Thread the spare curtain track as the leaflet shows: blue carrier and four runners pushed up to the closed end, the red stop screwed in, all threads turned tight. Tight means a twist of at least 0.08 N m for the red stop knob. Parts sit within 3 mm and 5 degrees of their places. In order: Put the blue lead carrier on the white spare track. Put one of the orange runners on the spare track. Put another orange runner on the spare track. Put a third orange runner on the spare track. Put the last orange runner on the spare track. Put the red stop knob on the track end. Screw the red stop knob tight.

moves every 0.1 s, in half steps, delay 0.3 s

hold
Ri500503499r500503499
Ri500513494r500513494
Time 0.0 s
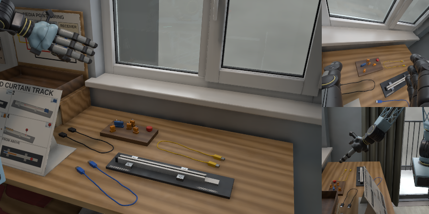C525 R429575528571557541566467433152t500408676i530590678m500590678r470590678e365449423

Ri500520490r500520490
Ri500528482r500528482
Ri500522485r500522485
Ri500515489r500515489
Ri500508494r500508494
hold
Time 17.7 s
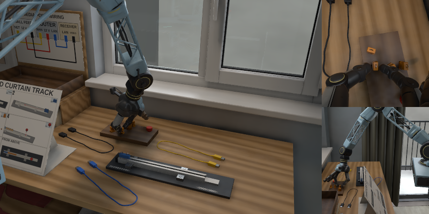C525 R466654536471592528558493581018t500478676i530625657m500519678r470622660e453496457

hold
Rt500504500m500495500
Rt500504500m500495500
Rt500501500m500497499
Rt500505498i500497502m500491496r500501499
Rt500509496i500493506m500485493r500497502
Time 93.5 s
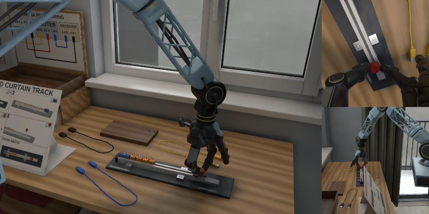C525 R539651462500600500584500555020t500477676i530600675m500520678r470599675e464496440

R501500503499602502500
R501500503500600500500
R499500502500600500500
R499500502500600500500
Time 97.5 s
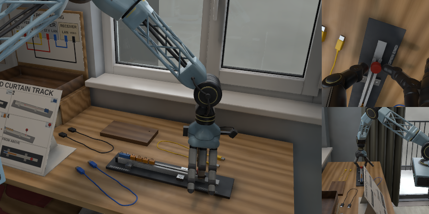C525 R539652463500600500498500400033t500471676i530620661m500527678r470619662e453505466

R498500499500400500500
R500498500500400500500
R500498500502400501500
R500500500502398501500
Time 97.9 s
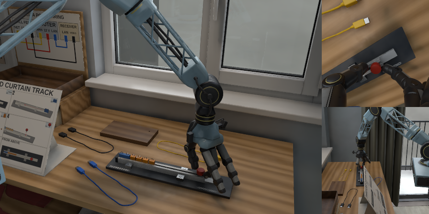C525 R539652463500600499565500424033t500471676i530624657m500527678r470623658e457501457

R501500498500396500500
R500498500500396500500
R498498499500396500500
R498500499500396500500
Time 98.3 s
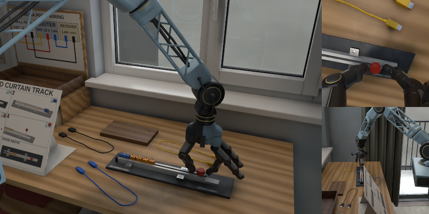C525 R539652463500600500600500491033t500471676i530625657m500527678r470624657e462498447

R500500500500394500500
R500500500500394500500
R501500498500396500500
R500500500502396501500
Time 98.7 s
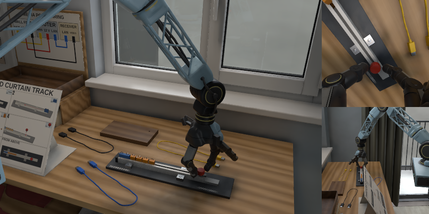C525 R539652463500600499569500572033t500471676i530625657m500527678r470624657e467496434

R500500500502394501500
R499500497500394500500
R498500499500396500500
R500500500500398500500
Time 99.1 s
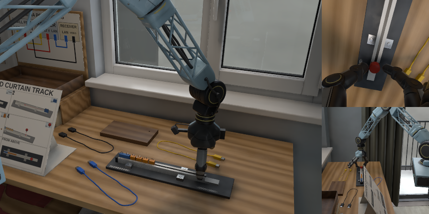C525 R539651463500600500507500600033t500471676i530625657m500527678r470624657e471496426

R501500498500400500500
R500500500500400500500
R500500500500400500500
R500500500500402500500
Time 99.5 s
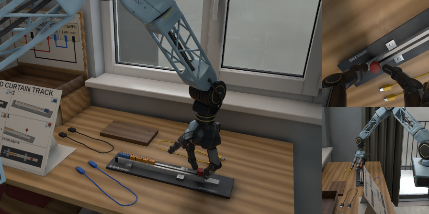C525 R539651463500600500428500569033t500471676i530625657m500527678r470624657e476499413

R500500500500404500500
R500500500500404500500
R500502500502404501500
R500500500502422501500
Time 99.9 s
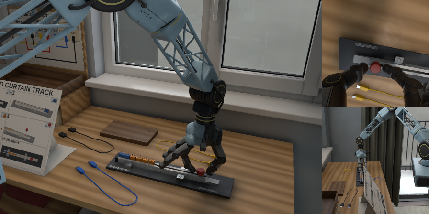C525 R539651463500600499400500502033t500471676i530625657m500527678r470624657e480502403

R500500500500460500500
hold
hold
hold
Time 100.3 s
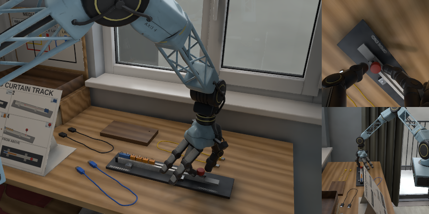C525 R539652462500600500413499450033t500471676i530625657m500527678r470624657e483506396

R499498497t500503500m500497500
R499496497500504500500t500505500m500495500
R499498497500506500500t500505500m500495500
R501500498500506500500t500505500m500495500
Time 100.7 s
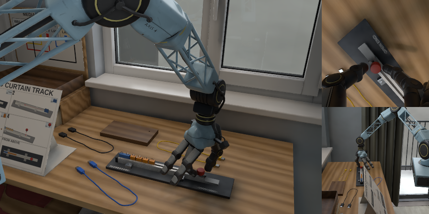C525 R539651463500600500413500451033t500471676i530625657m500527678r470624657e483506396

R500500500500506500500t500505500m500495500
R500500500500510500500t500500499m500499500
R500500500500542500500t500502499i500499501m500495498r500499501
R500500500500578500500t500505498i500494505m500491496r500496504
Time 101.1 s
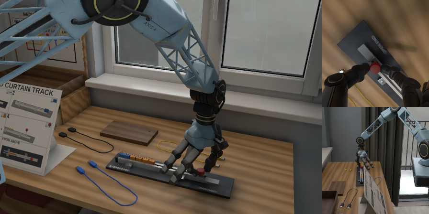C525 R539651462500600500411500455023t500476676i530625657m500522679r470624657e482505396

R499498502500594500500t500508497i500493506m500487495r500493506
R501498503500596500500t500507498i500492506m500488496r500491507
R502498501500598500500t500507498i500492506r500490508
R502498501500600500500i500492506r500493505
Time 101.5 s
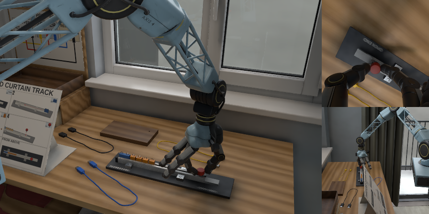C525 R539651462500600500400499492021t500477675i530622659m500521678r470623659e481504400

R502498501500600500500i500492505r500497502
R502498501500600500500i500492505r500498501
R502498501498602499500i500492505r500497502
R503498502498604499500i500492505r500496502
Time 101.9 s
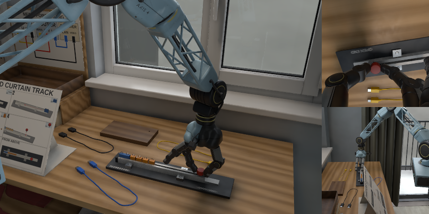C525 R539651462499600500421499561020t500478675i530613666m500521678r470610669e477500409

R504498500500606500500i500492505r500496503
R504498500500606500500i500491504
R504498500500606500500i500493503r500497502
R504498500498606499500i500495502r500502499
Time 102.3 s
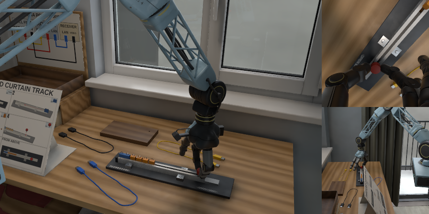C525 R539651462499600500486500599020t500478675i530603672m500521678r470606671e473497420

R504498498498606499500
R504498498500606500500
R504498498500606500500
R502500497500606500500
